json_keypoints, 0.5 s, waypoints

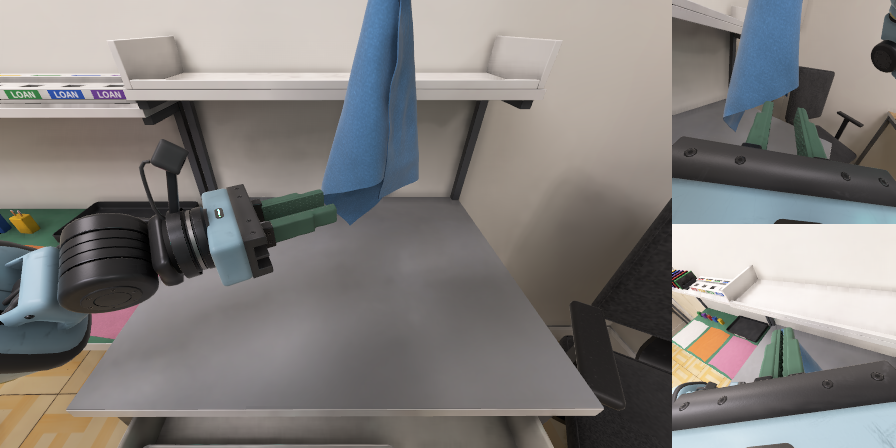R 582 -64 626, 76 53 -37, 57 -82 0, 2. L 518 19 366, 43 -90 2, -90 -43 0, 27. Base. Head 0 36. Camera 244 0 540, 81 0 -59, 0 -100 0
{"right": {"points": [490.1, -127.7, 670.4, 575.4, -55.4, 625.8, 587.8, -73.4, 625.7]}, "left": {"points": [467.0, 127.5, 363.0, 496.9, 9.0, 365.7, 539.4, 29.1, 365.6]}, "base": [0.0, 0.0, 0.000], "head": [-0.001, 0.627]}

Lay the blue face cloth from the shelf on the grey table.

{"right": {"points": [489.9, -127.6, 670.5, 575.7, -55.9, 625.9, 587.1, -72.4, 625.8]}, "left": {"points": [463.7, 68.6, 363.4, 507.5, -45.5, 366.8, 547.3, -20.5, 366.5]}, "head": [-0.002, 0.630]}
